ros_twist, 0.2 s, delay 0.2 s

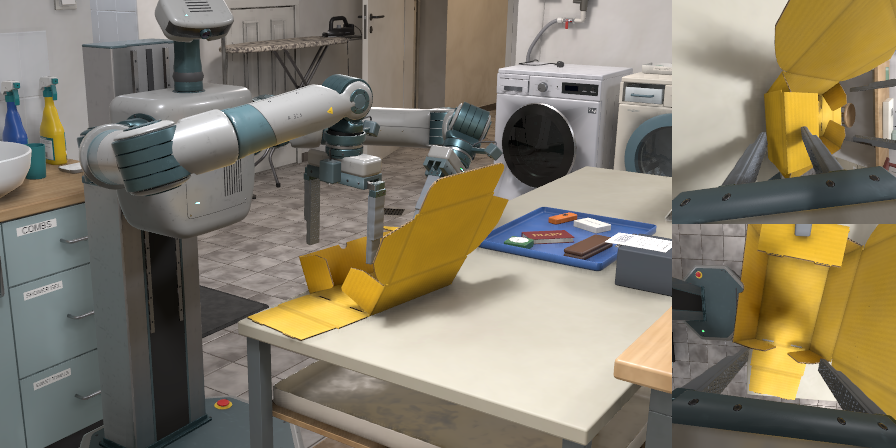R 563 -152 114, -4 1 -100, 99 -11 -4, 128. L 585 90 78, -2 -65 -76, -2 -76 65, 63. Base. Camera 1412 -1330 570, -57 78 -28, 81 59 0

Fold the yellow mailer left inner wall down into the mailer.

right_twist: {linear: {x: 0.001, y: -0.001, z: -0.070}, angular: {x: 0.03, y: 0.02, z: -0.01}}
right_gripper: {position: 0.128}
left_twist: {linear: {x: 0.001, y: 0.002, z: -0.001}, angular: {x: 0.00, y: 0.00, z: 0.00}}
left_gripper: {position: 0.062}
cmd_vel: {linear: {x: 0.000, y: 0.000}, angular: {z: 0.00}}
